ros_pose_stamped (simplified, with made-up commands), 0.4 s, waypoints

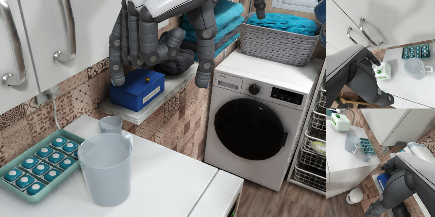R 402 -314 343, 0 0 -100, 100 0 0, 136, tips 21 -15 175, 30 148 177, 6 149 178, -18 150 173, -40 147 146. L 666 95 382, 7 0 -100, -100 6 -7, 74, tips 22 0 177, 22 -129 178, 9 -62 105, -14 -57 94, -30 -56 85. Camera 730 524 607, -13 -82 -55, -99 15 1
right_pose: {position: {x: 0.4024, y: -0.3139, z: 0.3431}, orientation: {x: -0.707, y: -0.707, z: 0.000, w: 0.001}}
right_gripper: {position: 0.1363}
right_thumb: {thumb_x: 0.0212, thumb_y: -0.0155, thumb_z: 0.1753}
right_index: {index_x: 0.0299, index_y: 0.1484, index_z: 0.1770}
right_middle: {middle_x: 0.0056, middle_y: 0.1491, middle_z: 0.1780}
right_ring: {ring_x: -0.0178, ring_y: 0.1497, ring_z: 0.1727}
right_little: {little_x: -0.0399, little_y: 0.1470, little_z: 0.1459}
left_pose: {position: {x: 0.6659, y: 0.0952, z: 0.3823}, orientation: {x: -0.687, y: 0.726, z: -0.023, w: 0.025}}
left_gripper: {position: 0.0740}
left_thumb: {thumb_x: 0.0217, thumb_y: 0.0000, thumb_z: 0.1769}
left_index: {index_x: 0.0219, index_y: -0.1288, index_z: 0.1782}
left_middle: {middle_x: 0.0087, middle_y: -0.0618, middle_z: 0.1053}
left_ring: {ring_x: -0.0137, ring_y: -0.0570, ring_z: 0.0936}
left_little: {little_x: -0.0301, little_y: -0.0555, little_z: 0.0849}

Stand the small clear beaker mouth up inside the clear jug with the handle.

right_pose: {position: {x: 0.4030, y: -0.3144, z: 0.3427}, orientation: {x: -0.707, y: -0.707, z: 0.000, w: 0.000}}
left_pose: {position: {x: 0.6753, y: 0.0359, z: 0.3046}, orientation: {x: -0.651, y: 0.754, z: -0.063, w: 0.062}}
left_gripper: {position: 0.0499}
left_thumb: {thumb_x: 0.0215, thumb_y: -0.0171, thumb_z: 0.1769}
left_index: {index_x: 0.0217, index_y: -0.1115, index_z: 0.1782}
left_middle: {middle_x: 0.0086, middle_y: -0.0615, middle_z: 0.1057}
left_ring: {ring_x: -0.0137, ring_y: -0.0571, ring_z: 0.0936}
left_little: {little_x: -0.0297, little_y: -0.0556, little_z: 0.0847}
